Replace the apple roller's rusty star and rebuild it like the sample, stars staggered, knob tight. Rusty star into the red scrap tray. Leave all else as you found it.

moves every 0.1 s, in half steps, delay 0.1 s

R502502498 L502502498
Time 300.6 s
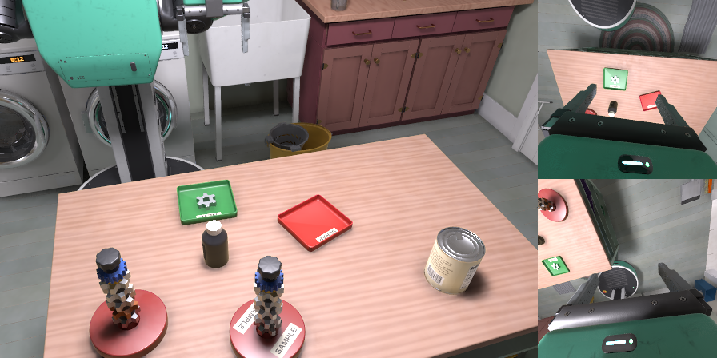C540 R349585405500600500401500483110e294548475 L474601473500600500599500517110e534564541

B503496500
B511486500
B521474500
B528465500
B532460500
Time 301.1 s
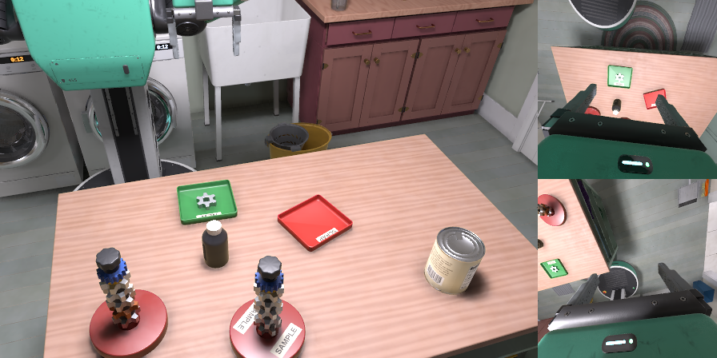C540 R343585398500600500401500483110e289548470 L467601466500600499599500517110e529563535

B532460500
L508502503 B527465501
R510496505 B519475501
B509489500
hold
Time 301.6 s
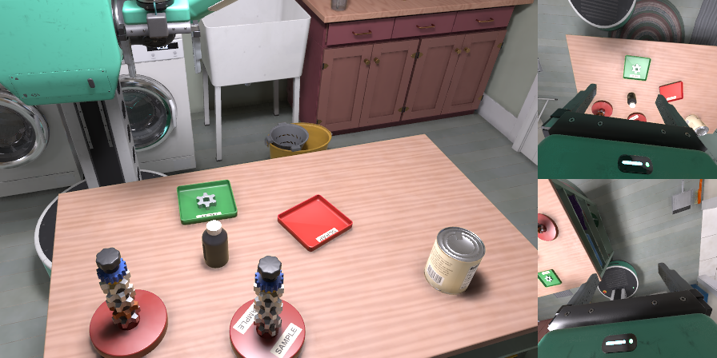C540 R327586380500600500401500483110e273548452 L451601448501600500599499517110e513564518

hold
hold
hold
hold
hold
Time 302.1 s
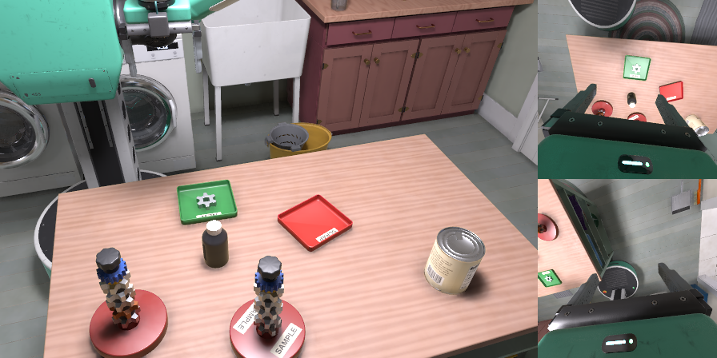C540 R327586381500600500401500483110e272548451 L452601449500600500599500517110e513564517

hold
hold
hold
L501506488500510500460
L498510476500522500460
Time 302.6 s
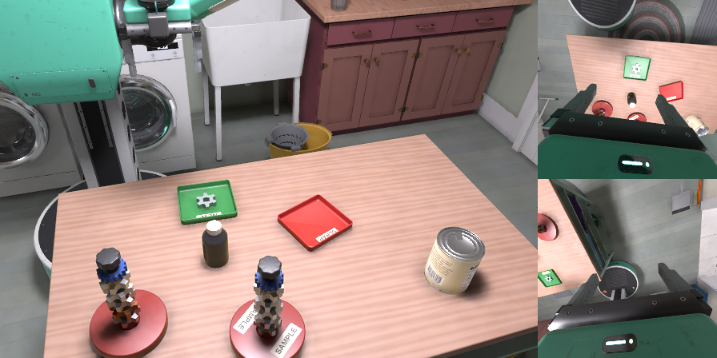C540 R328585381500600500401500483110e272548451 L452601449500600499599500516110e513564517

L497516458500540500460
L494522440500558500465
L491528422500576500500e474500434
L490530410500588500500e467500426
L490530408500592500500e465508424
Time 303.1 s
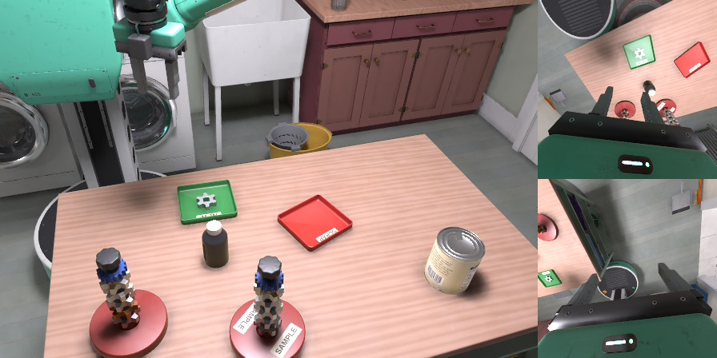C540 R328585381500600500401500483110e272548451 L450606433500600500593500464052e510565506

L490532408500592500500e463514422
L490534406500594500500e461516422
L490532406498594500500e459518424
L490532408498592500500e455522427
L490532408498592500500e451524429
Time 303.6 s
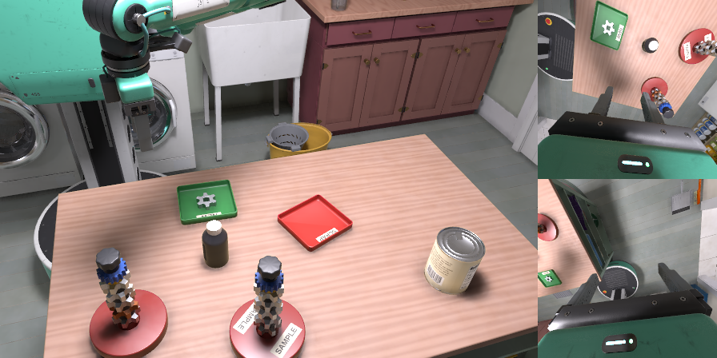C540 R328586381500600500401500483110e272548451 L447614409500600500532500405052e501570486

L488530407498594500500e447526429
L488530407500594500500e442524432
L490532408500592500500e438524436
L490532406498592500500e432528434
L490530408498590500500e426530439
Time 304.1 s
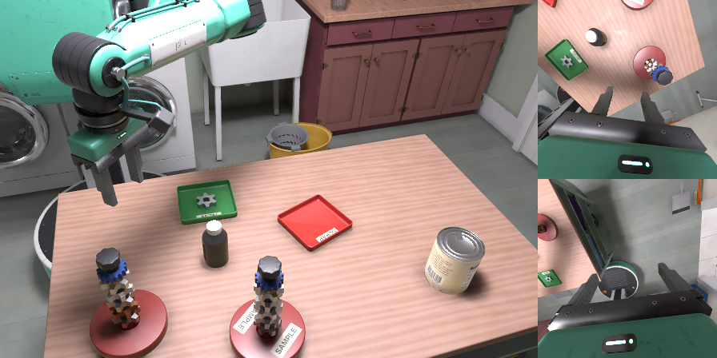C540 R328586381500600500401500483110e272548451 L443622384500600501447501415052e487578467

L491528414498586500500e422528443
L494526430498572500500e429524450
L497526446498554498500e442520466
L500526468498532498500
L501526484498514500500
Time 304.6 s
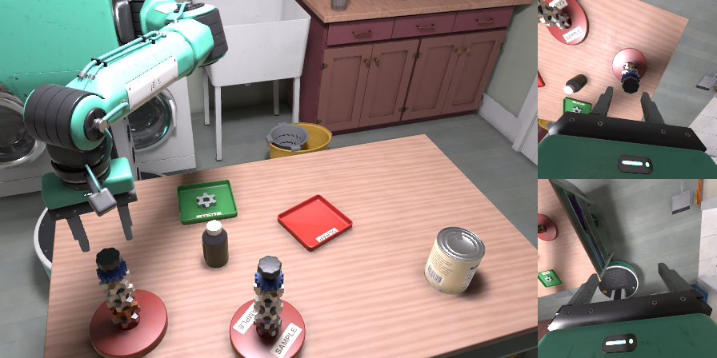C540 R328586381500600500401500483110e272548451 L441629365500600500406500465052e469586453

L504518494
hold
L502502498500500500500
hold
hold
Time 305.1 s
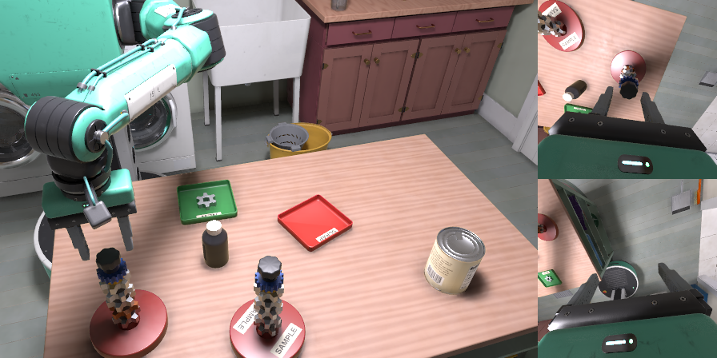C540 R328585381500600500401500483110e272548451 L441632364500600500405500469052e468588452

hold
hold
L504506498
hold
L504506498
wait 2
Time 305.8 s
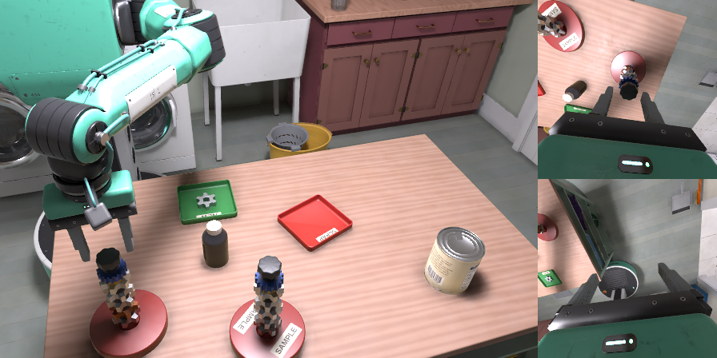C540 R328585381500600500401500483110e272548451 L441632364500600500405500469052e468588452

hold
L500510500500508500500
L498516500500514500500
L498526500500514500500
L500530498500510500500
L500528498500506502500
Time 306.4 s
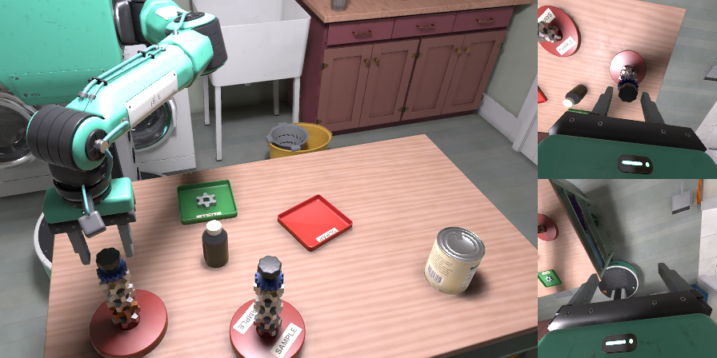C540 R328585381500600500401500483110e272548451 L440636364500600500403500477052e469590452

L502522498
L502514500
hold
hold
hold
L502504498502500500460
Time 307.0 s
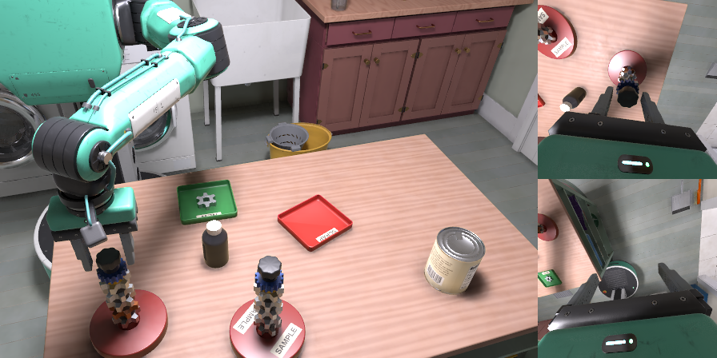C540 R328585381500600500401500483110e272548451 L440639364500600499402499479052e470592452

L502504498502500500460
L502504498500500500461
hold
L504506498
L504510498500496500500
L504512498500488500500
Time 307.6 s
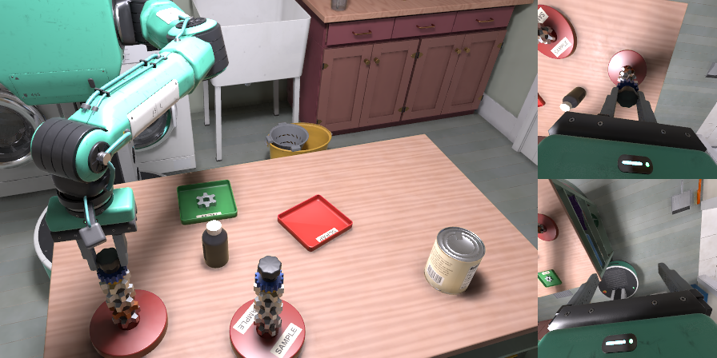C540 R327585381500600500401500483110e272548451 L440639364500600500402500479034e469592452

L504514498500476500500e494494498
L504514498500464500500
L504514498500454500500
L504514498500460500500
L504514498500478500500
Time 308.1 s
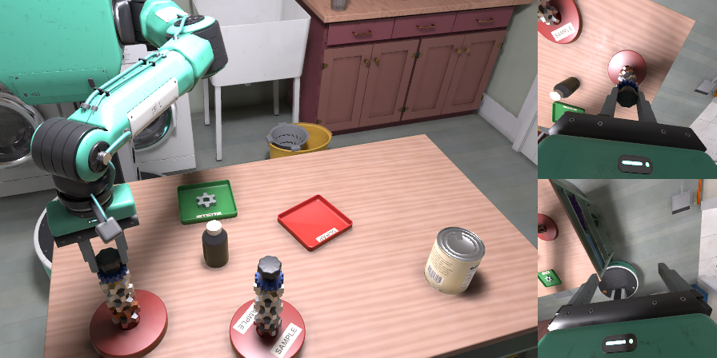C540 R327585381500600500401500483110e272548451 L440639364500600500411500455034e469591452

hold
hold
L504512498500478500500
L504510498500452500500e494492500
L504508498500426500500e494490500
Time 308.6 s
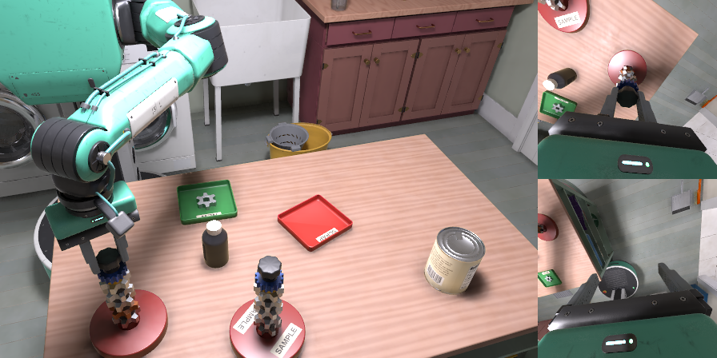C540 R327585381500600500401500483110e272548451 L440639364500600500419500441034e469592452

L504506498500406500500e494492500
L504504498500398500500
L504504498500398500500e492490501
L504502498500394500500
L504502498500396500500
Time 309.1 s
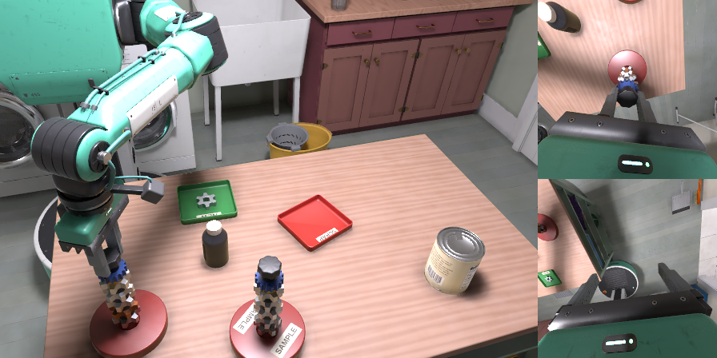C540 R328585381500600500401500483110e272548451 L440639364500600500490500401034e469589452

L504502498500396500500e492486503
L504502498500394500500
L504502498500394500500
L504502498500396500500e492488503
L504502498500396500500
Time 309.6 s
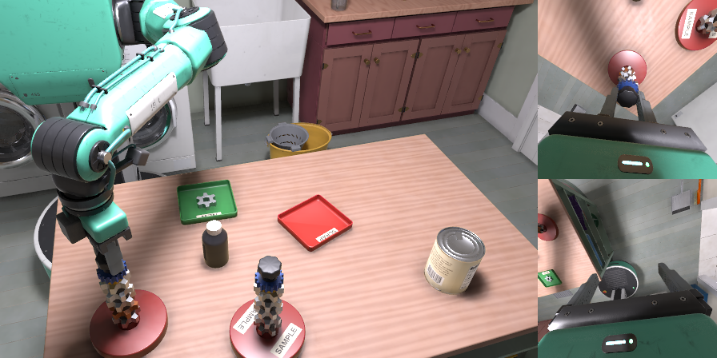C540 R327585381500600500401500483110e272548451 L440639365500600500577501436034e468588452

L504502498500396500500e490486501
L504502498500396500500
L504502498500394500500e490486503
L506502498500396500500
L506502498500396500500
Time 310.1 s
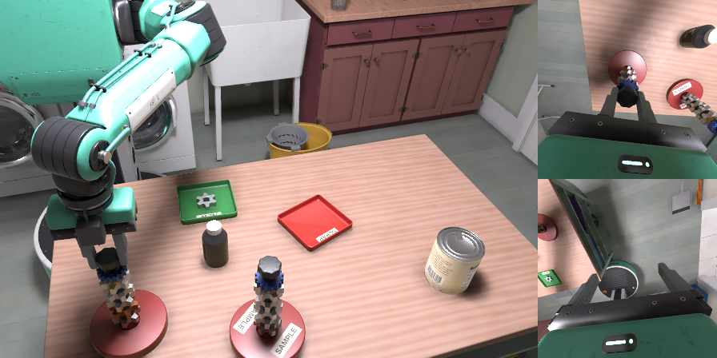C540 R327585381500600500401500483110e272548451 L440639365499600500596501528034e467585453

L506502498500396500500e488484501
L506502498500394500500
L506502498500396500500
L506502498500396500500e486484501
L506502498500394500500
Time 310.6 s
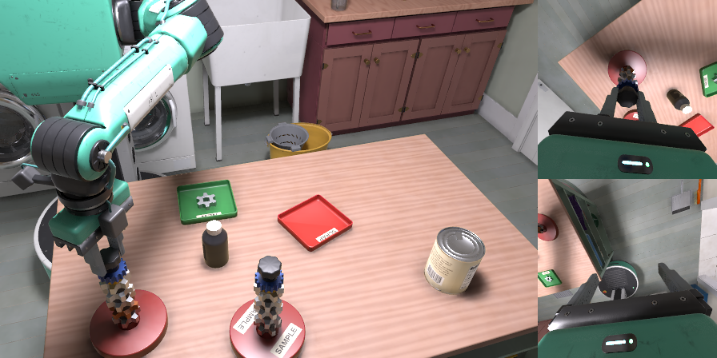C540 R327585381500600500401500483110e272548451 L439639365499600500532500595034e466583453

L506502498500396498500
L506502498500396498500e486486501
L506502498500400500500
L506502498500416500500e484484499
L506502498500438500500
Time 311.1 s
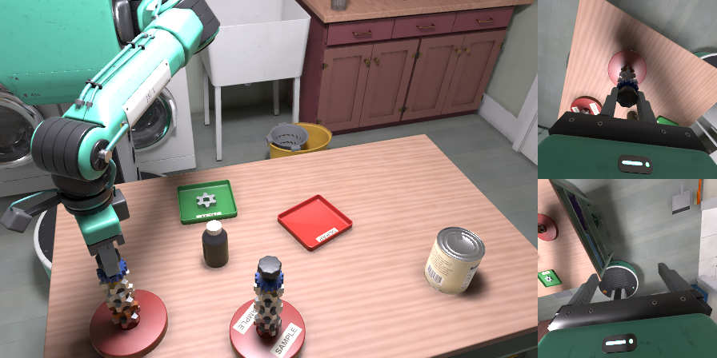C540 R327585381500600500401500483110e272548451 L439639364499600500440499580034e465580453

L506502498500466498500
hold
hold
L504502500500520500513
L502502500500546500500
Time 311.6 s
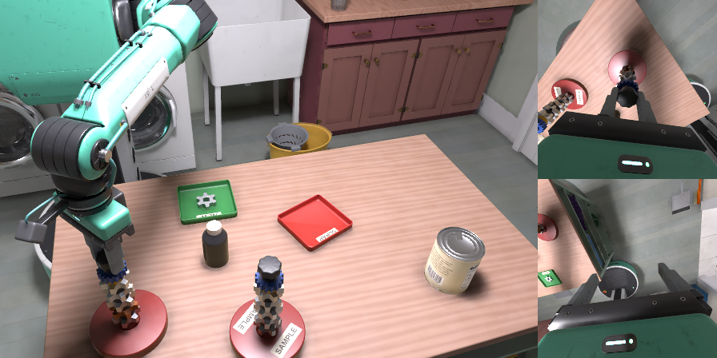C540 R328585381500600500401500483110e272548451 L439639364499600500420499560034e464578454

L502502500500574498500
L500504500500594498500e496504496
L502504498500602500500
L502504498500604500500
L504506498500606500500e498508496
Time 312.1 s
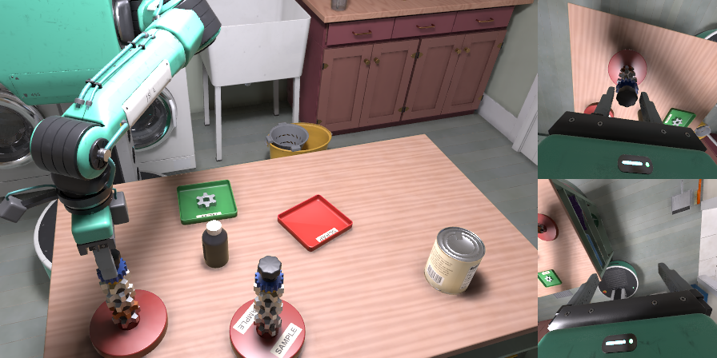C540 R328585381500600500401500483110e272548451 L439639365499600500478500598047e465580454

L502504500500606500500
L502502498500606500500
L502504498502604500500e494508496
L502504498502604500500
L502504500500604500500
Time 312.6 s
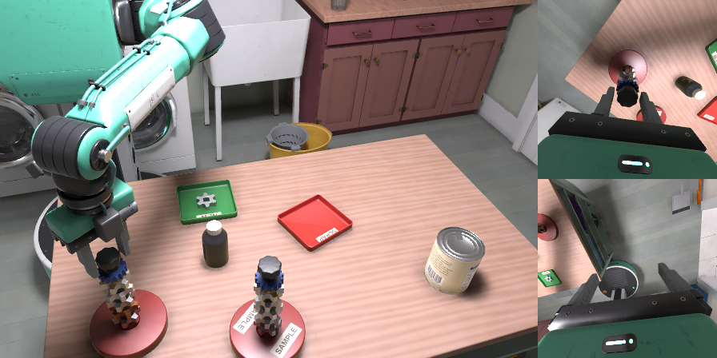C540 R328585381500600500401500483110e272548451 L440639364499600500570501571047e467584453

L504504500500606500500e498506498
L502504498500606500500
L500504498500604500500
L502504498500604500500e496504498
L504504500500606500500
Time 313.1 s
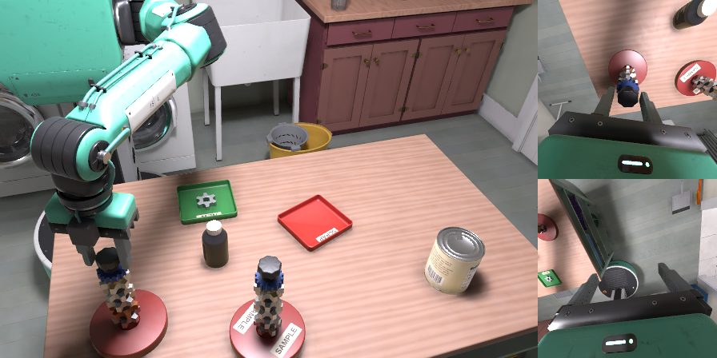C540 R328585381500600500401500483110e272548451 L439639364499600500598501481047e468587453

L502502500500604500500
L502504498500606500500e494504496
L502504498500604500500
L502504498500604500500
L504504498500604500500e494504496
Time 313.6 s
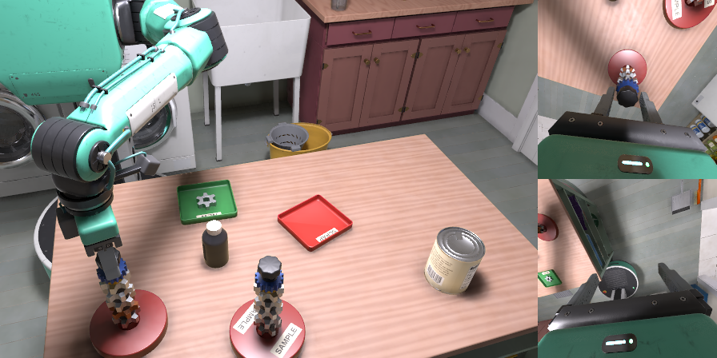C540 R328585381500600500401500483110e272548451 L440639364499600500537500407047e469588452

L504504498500604500500
L502502500498604500500
L502504500498604500500e500504498
L504504498500604500500
L502504498500604498500e492502497
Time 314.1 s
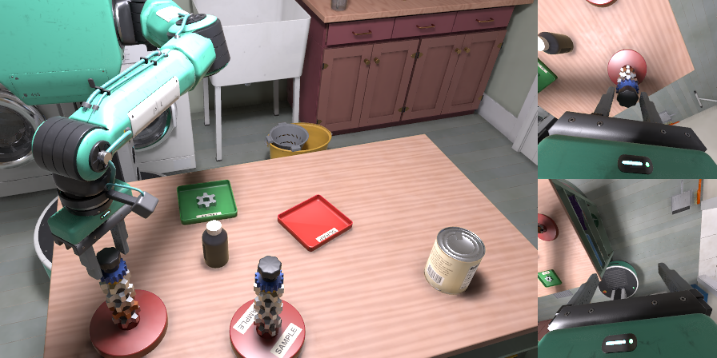C540 R328585381500600500401500483110e272548451 L440639365499600500442499418047e470591452

L500504498500600500500
L502504498500584500500
L504504500500560500500e496498498
L502504500500532500500
hold
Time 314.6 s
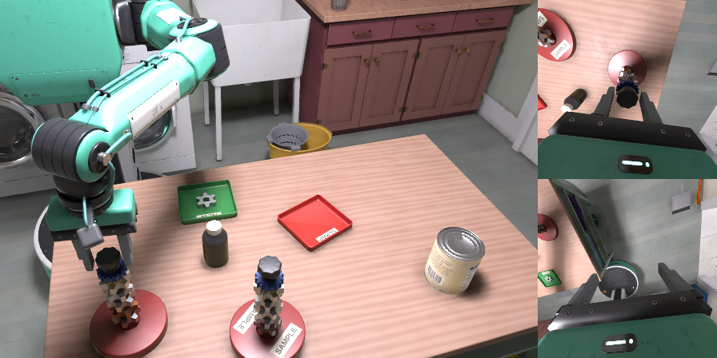C540 R328585381500600500401500483110e272548451 L440640364500600500401500487047e470592452

L502504498
hold
L502502498500496500460
L502502498500478500460
L502504498500454500464
